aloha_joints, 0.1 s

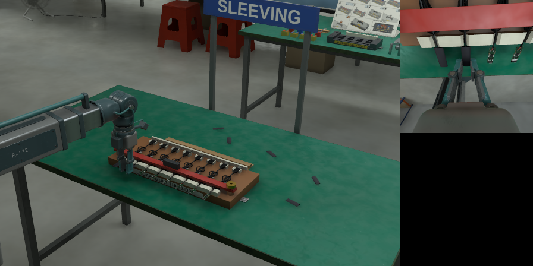R joints -21 92 45 45 0 -93 -11, 559 198 47, -1 -1 -100, 54 -84 0, 18. Torso joints 546. Base. Camera 186 -1218 903, 37 81 -45, 91 -41 1
[-0.373, 1.604, 0.045, 0.045, -0.006, -1.622, -0.198, 0.18, 0.546, 0.000, 0.000, 0.000]

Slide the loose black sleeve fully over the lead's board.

[-0.372, 1.604, 0.045, 0.045, -0.006, -1.622, -0.199, 0.49, 0.546, 0.000, 0.000, 0.000]
